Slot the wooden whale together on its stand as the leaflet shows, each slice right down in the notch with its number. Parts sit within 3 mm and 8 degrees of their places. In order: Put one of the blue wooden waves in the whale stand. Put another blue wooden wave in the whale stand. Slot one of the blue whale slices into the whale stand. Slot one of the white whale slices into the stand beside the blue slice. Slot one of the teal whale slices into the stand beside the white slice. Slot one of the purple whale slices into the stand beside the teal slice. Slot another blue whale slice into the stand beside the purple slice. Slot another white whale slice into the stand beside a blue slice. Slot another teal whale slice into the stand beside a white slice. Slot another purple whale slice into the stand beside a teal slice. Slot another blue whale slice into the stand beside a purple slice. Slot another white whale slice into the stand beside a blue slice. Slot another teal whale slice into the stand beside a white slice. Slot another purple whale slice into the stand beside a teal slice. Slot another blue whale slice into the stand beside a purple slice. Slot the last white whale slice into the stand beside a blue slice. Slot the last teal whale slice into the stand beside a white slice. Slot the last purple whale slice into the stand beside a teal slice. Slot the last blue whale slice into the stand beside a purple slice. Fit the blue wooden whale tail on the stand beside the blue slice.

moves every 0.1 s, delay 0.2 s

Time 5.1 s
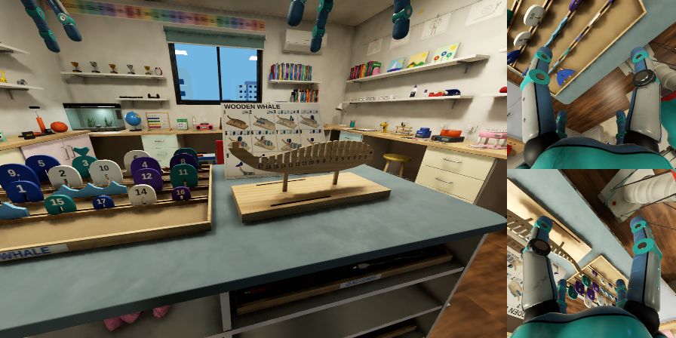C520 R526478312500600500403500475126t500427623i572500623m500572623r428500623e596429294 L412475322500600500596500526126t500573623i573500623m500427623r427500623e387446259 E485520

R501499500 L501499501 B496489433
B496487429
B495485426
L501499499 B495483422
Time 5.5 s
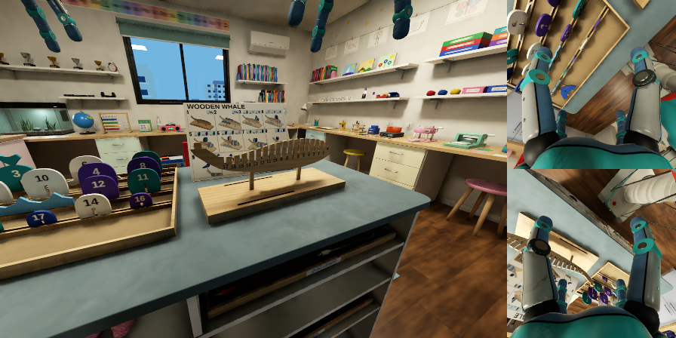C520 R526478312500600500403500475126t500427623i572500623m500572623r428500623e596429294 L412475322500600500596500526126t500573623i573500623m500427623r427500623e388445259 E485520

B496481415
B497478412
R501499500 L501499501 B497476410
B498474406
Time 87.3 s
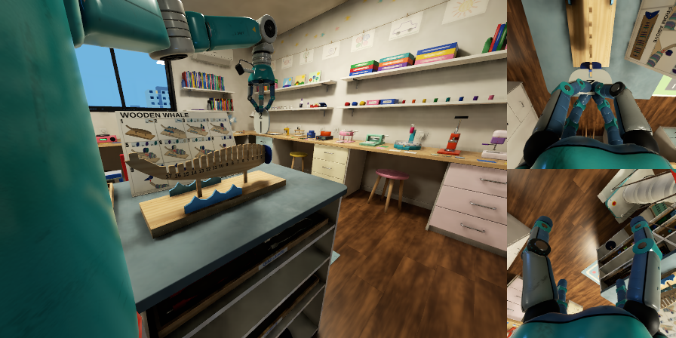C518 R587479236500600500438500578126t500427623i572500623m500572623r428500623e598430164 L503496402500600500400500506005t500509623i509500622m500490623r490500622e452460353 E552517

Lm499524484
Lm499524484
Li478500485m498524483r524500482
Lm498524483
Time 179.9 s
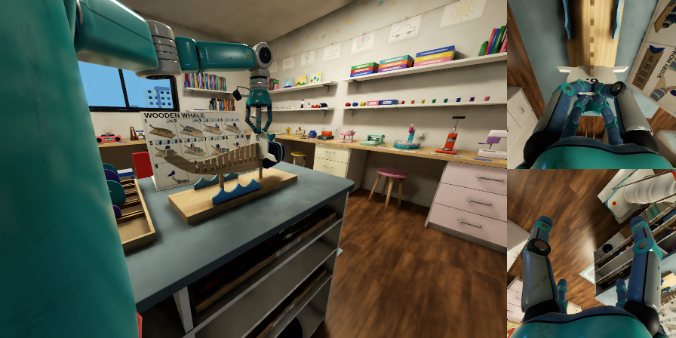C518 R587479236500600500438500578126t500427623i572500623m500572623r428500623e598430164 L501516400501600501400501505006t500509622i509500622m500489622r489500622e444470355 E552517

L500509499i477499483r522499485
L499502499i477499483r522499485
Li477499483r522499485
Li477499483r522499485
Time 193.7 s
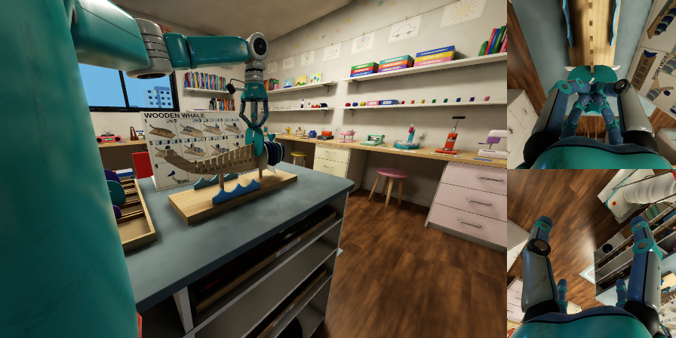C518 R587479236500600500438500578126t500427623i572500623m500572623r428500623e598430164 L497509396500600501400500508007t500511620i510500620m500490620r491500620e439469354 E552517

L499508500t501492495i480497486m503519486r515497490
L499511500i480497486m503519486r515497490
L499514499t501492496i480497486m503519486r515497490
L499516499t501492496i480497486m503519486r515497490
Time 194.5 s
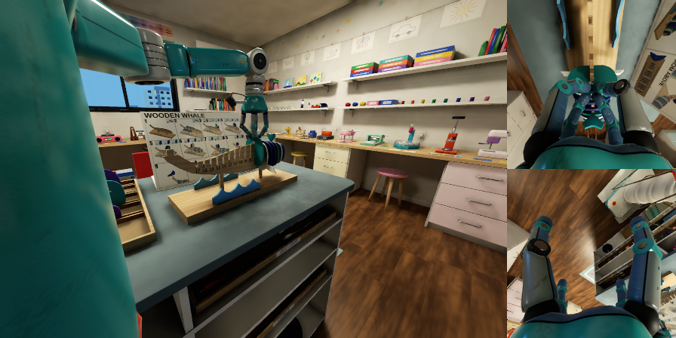C518 R587479236500600500438500578126t500427623i572500623m500572623r428500623e598430164 L497519396500600501400500508007t500511620i511500620m500490620r491500620e438473354 E552517

Li480497486m503519486r515497490
Lt501492496i480497486m503519486r515497490
Lt501492496i480497486m503520486r515497490
Lt500496498i489498494m502511494r508498496
Lt500500499i499500500m500501500r501500500
Lt500501500i501500500m500498500r499500500
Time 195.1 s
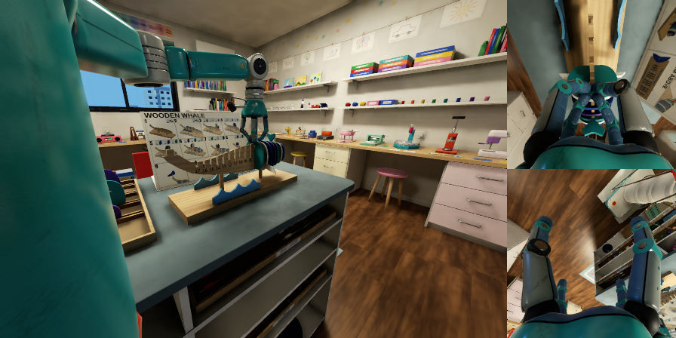C518 R587479236500600500438500578126t500427623i572500623m500572623r428500623e598430164 L497521396500600501400500508007t500511620i511500620m500490620r491500620e438473354 E552517

Lt500502500i503500500m500497500r497500500
Lt500503500i504500500m500496500r496500500
Lt500506501i507500501m500493501r493500501
Lt500508502i508500502m500492502r492500502
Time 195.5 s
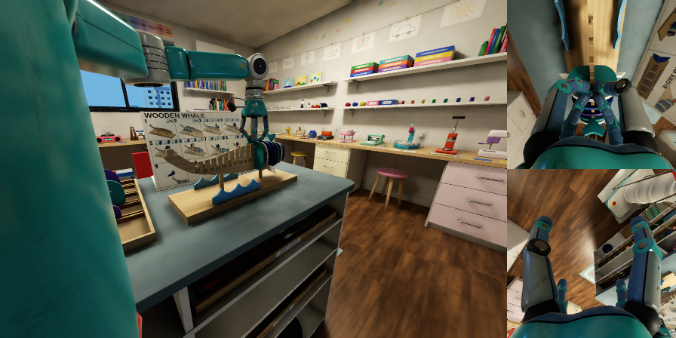C518 R587479236500600500438500578126t500427623i572500623m500572623r428500623e598430164 L497521396500600501400500508013t500513621i513500621m500487621r488500620e438473354 E552517

Lm500493502r493500502
Li504500501
Lt500502501i503500501m500496501r495500502
L500499500m500496501r494500502
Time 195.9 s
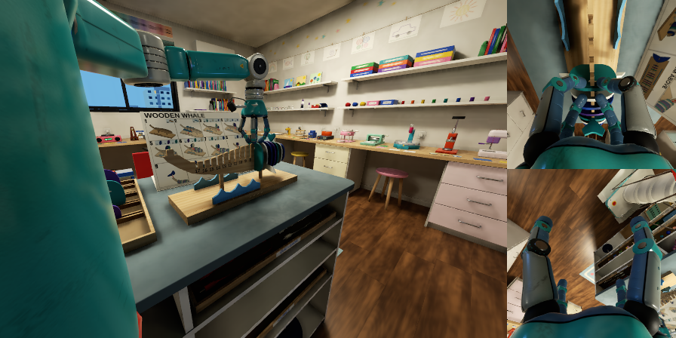C518 R587479236500600500438500578126t500427623i572500623m500572623r428500623e598430164 L497521396500600501400500508027t500521623i520500622m500480622r481500622e438473354 E552517

Lm500496501r494500502
Lm500496501r493500502
L500499500
L499493500m500496502r493500503
L496484500
L483481497500506500500m500500501r498500501
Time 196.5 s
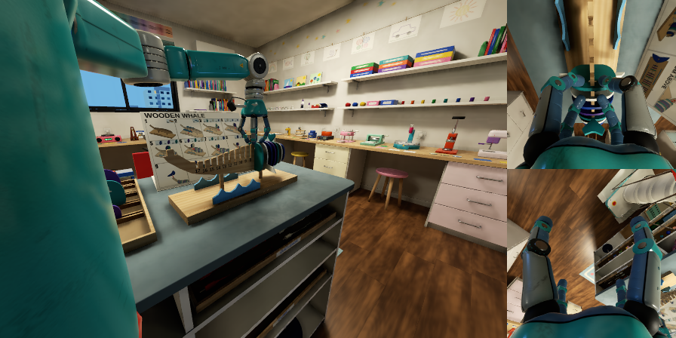C518 R587479236500600500438500578126t500427623i572500623m500572623r428500623e599430164 L497520396500600501400500508033t500523623i523500623m500476623r476500623e438472354 E552517

L463487493500516500500m500502499r502500499
L446495491500525500500r503500499
L438502489500530501500r503500499
L435505488500533501500
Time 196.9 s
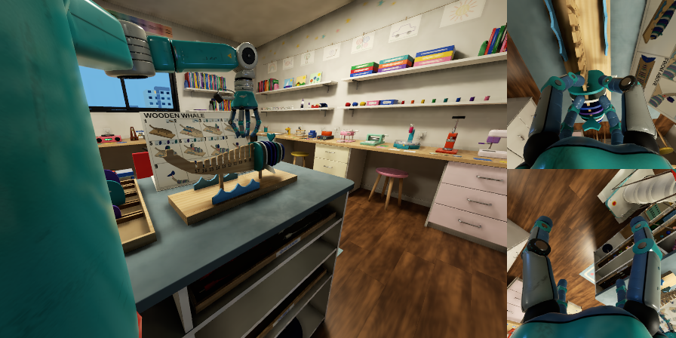C518 R587479236500600500438500578126t500427623i572500623m500572623r428500623e598430164 L483515394500600501404500529033t500523623i523500623m500477623r475500624e425468351 E552517

L436506488499534500500
L435506488499534500500
L435506489500534500500
L435505489500534501500
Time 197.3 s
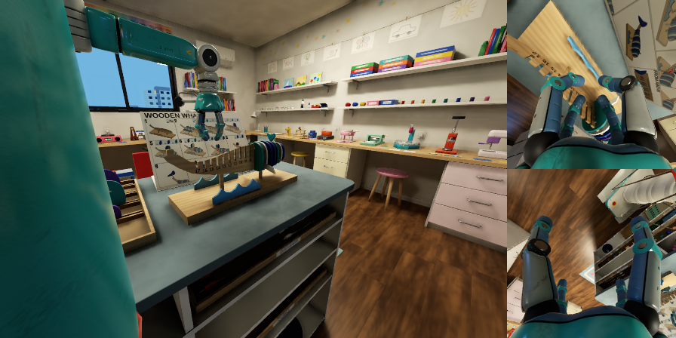C518 R587479236500600500438500578126t500427623i572500623m500572623r428500623e599430164 L455518389500600501430500571032t500523623i523500623m500477623r477500624e404455338 E552517

L435506488500534501500e481474467
L436506489500534500500
L436506489499534500500
L442505490500530500500
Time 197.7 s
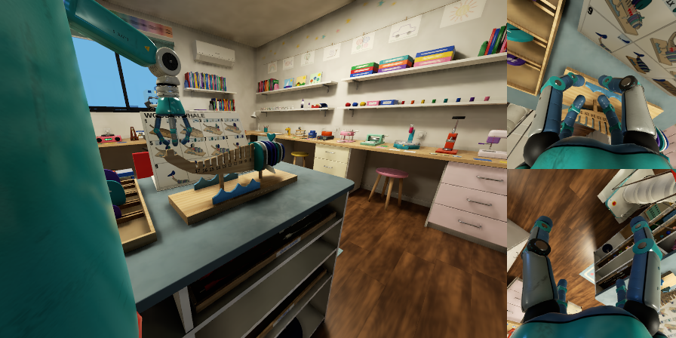C518 R587479236500600500438500578126t500427623i572500623m500572623r428500623e598430164 L427521383500600500473500596032t500523623i523500623m500477623r477500624e396443323 E552517

L452504492500525500500
L468502495500518501500
L486501497
L497499499
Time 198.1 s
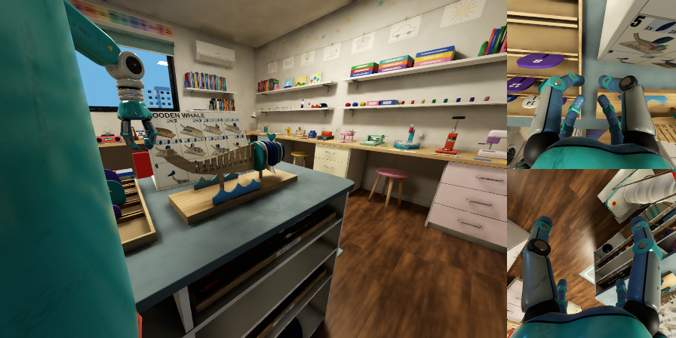C518 R587479236500600500438500578126t500427623i572500623m500572623r428500623e599430164 L407523380500600500509500600032t500523623i523500623m500477623r477500624e392439316 E552517

hold
L500499500500500500500
B496500500
L500499500 B484500500
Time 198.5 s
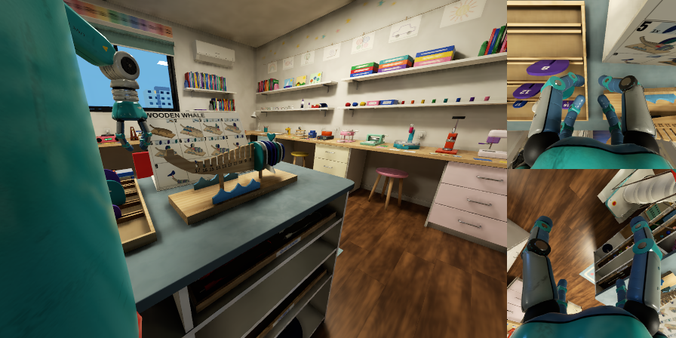C518 R587479236500600500438500578126t500427623i572500623m500572623r428500623e598430164 L406523380500600500511500599032t500523623i523500623m500477623r477500624e392439315 E552517

B468500500
B457500500
B453500501
B457500501
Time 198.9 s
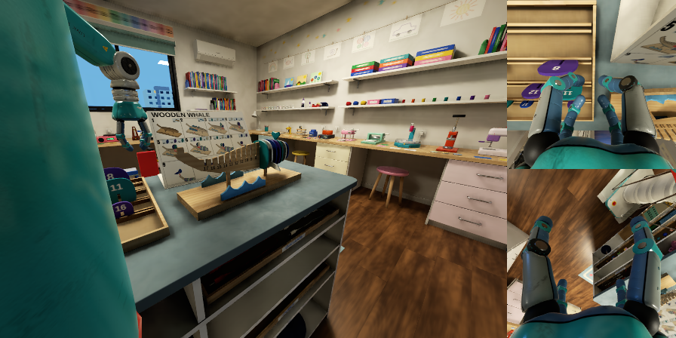C518 R587479236500600500438500578126t500427623i572500623m500572623r428500623e598430164 L406523380500600500511500599032t500523623i523500623m500477623r477500624e392439315 E552517

B468500501
B484500501
hold
hold
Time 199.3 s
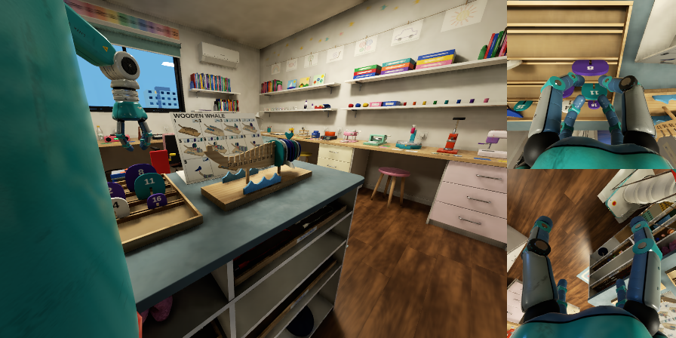C518 R587479236501600500438500578126t500427623i572500623m500572623r428500623e599430165 L406523380500600500511500599032t500523623i523500623m500477623r477500624e393439316 E552517

hold
hold
hold
hold
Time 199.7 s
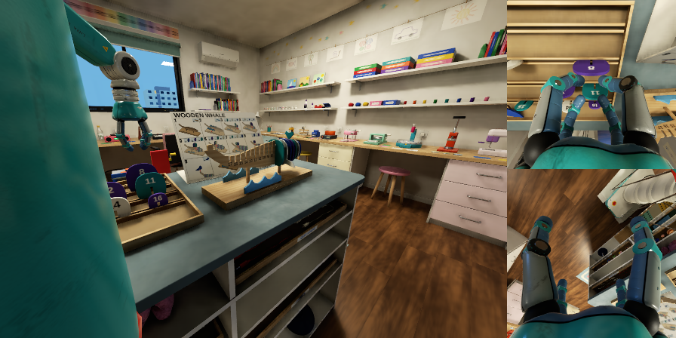C518 R587479236500600500438500578126t500427623i572500623m500572623r428500623e599430164 L406523380500600500511500599032t500523623i523500623m500477623r477500624e392439316 E552517

hold
hold
hold
B500500500
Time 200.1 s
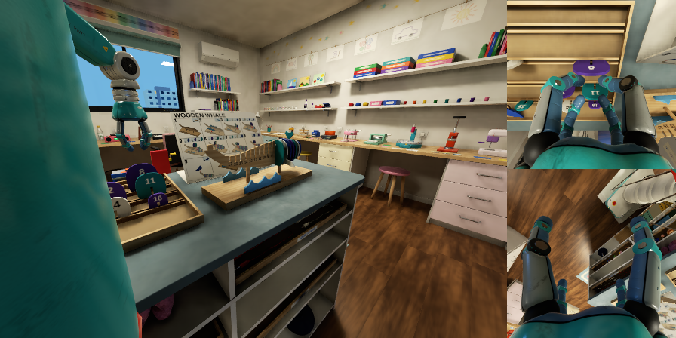C518 R587479236500600500438500578126t500427623i572500623m500572623r428500623e599430164 L406523380500600500511500599032t500523623i523500623m500477623r477500624e392439316 E552517

hold
hold
L499509500
L499519500
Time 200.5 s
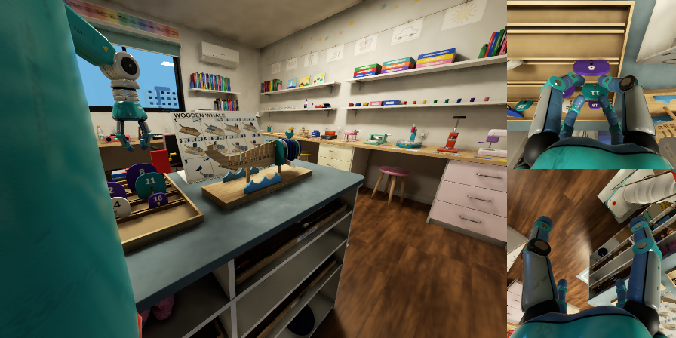C518 R587479236500600500438500578126t500427623i572500623m500572623r428500623e599430164 L406523380500600500511500599032t500523623i523500623m500477623r477500624e392439316 E552517

L500524500
L500524500t500499500i499500500m500501500r502500500
L499521499t500495498i494500498m500506498r507500497
L499515499t500498500i498500500m500503500r502500500
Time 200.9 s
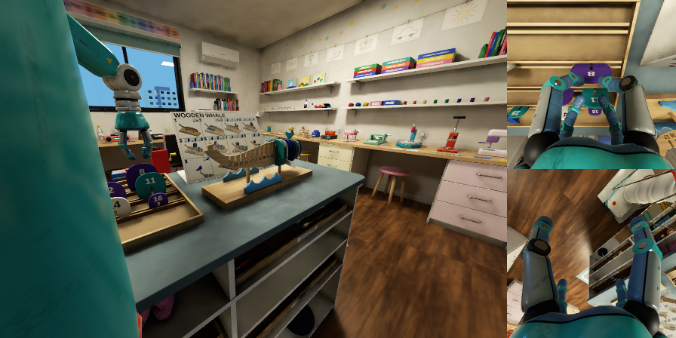C518 R587479236500600500438500578126t500427623i572500623m500572623r428500623e598430164 L406533380500600500511500599032t500522623i523500623m500477623r477500624e393442319 E552517

L500507500t500496499i494500498m500505498r506500498
Lt500501501i501500501m500499501r499500501
hold
Lt500497500i498500501m500502501r502500501
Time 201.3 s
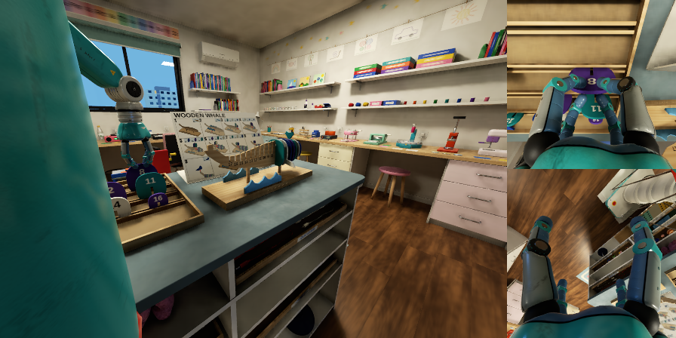C518 R587479236500600500438500578126t500427623i572500623m500572623r428500623e599430164 L406537380500600500511500599024t500519623i518500622m500481622r482500622e394443321 E552517

Lt500495500i496500500m500504500r504500500
Lt500495500i495500500m500505500r505500500
Lt500495500i495500500m500505500r505500500
Lt500495500i495500500m500505500r505500500
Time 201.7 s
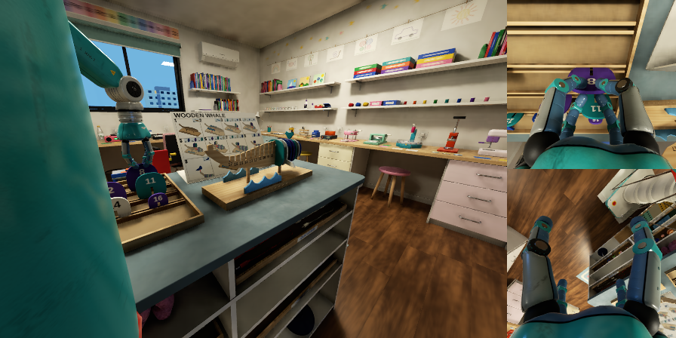C518 R587479236500600500438500578126t500427623i572500623m500572623r428500623e599430164 L406537380500600500511500599018t500515623i516500623m500483623r484500623e394443321 E552517

Lt500495500i495500500m500505500r505500500
Li495500500m500505500r505500500
Lt500499499i498500499m500501499r502500499
Lt500493496i490500494m500510494r511500494
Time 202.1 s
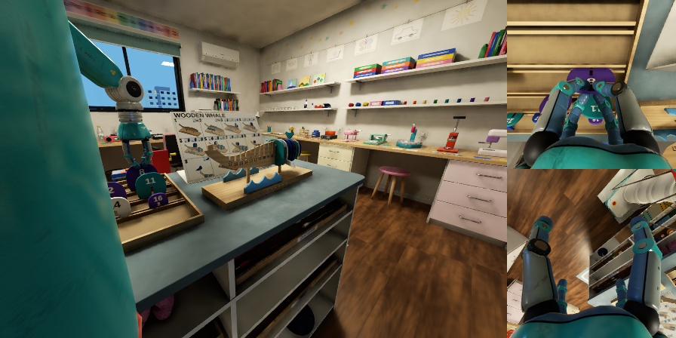C518 R587479236500600500438500578126t500427623i572500623m500572623r428500623e598430164 L406537380500600500511500599010t500511624i512500624m500488624r488500624e394443321 E552517

Lt500486492i481500488m500519488r520500487
Lt500482489i476500483m500525483r525500482
Lm500523484r524500483
hold
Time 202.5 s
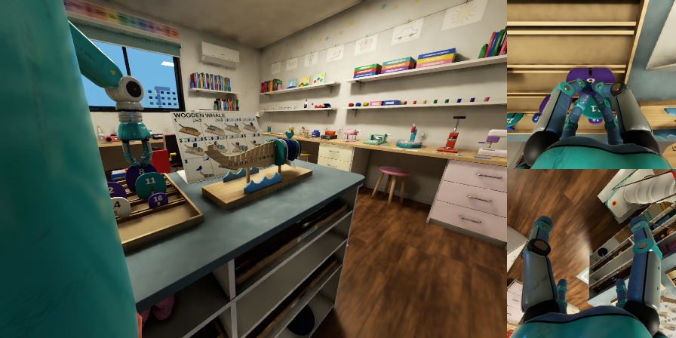C518 R587479236500600500438500578126t500427623i572500623m500572623r428500623e599430164 L406537380500600500511500599006t500509623i510500622m500490622r490500622e394443321 E552517

hold
hold
L500489499
L501477500
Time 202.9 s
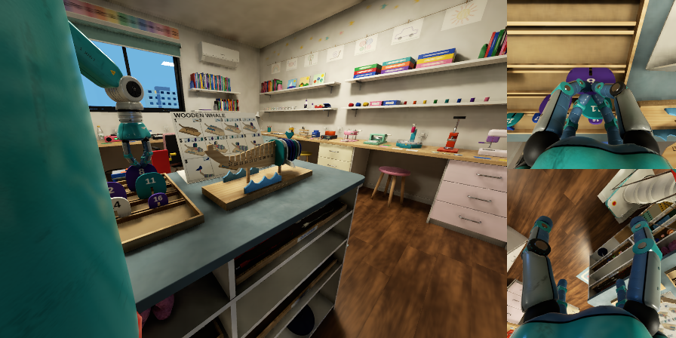C518 R587479236500600500438500578126t500427623i572500623m500572623r428500623e599430164 L406537380500600500511500599006t500509622i509500622m500490622r490500622e394443321 E552517

L507465501
L514457503500498500500
L527454505500489500500
L538456508500480500500e503499503
